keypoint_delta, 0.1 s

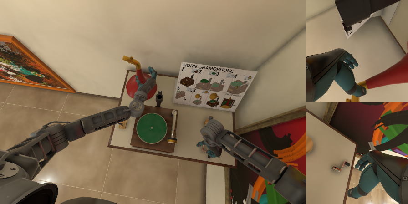R 280 810 43, -32 94 -13, 85 22 -49, 66, tips 15 6 125, 24 87 125, 7 87 125, -10 40 66. L -50 689 433, -35 20 91, -92 11 -38, 66, tips 15 -6 124, 21 -87 126, 4 -88 125, -13 -87 121. Base. Head 24 69. Camera 939, 0 93 36, 100 0 0

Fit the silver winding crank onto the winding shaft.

R504534494540519524542504544t500500499i500500500m500500500r500500499 L504521516476482481478491500t500500500m500500500r500500500 B500500500
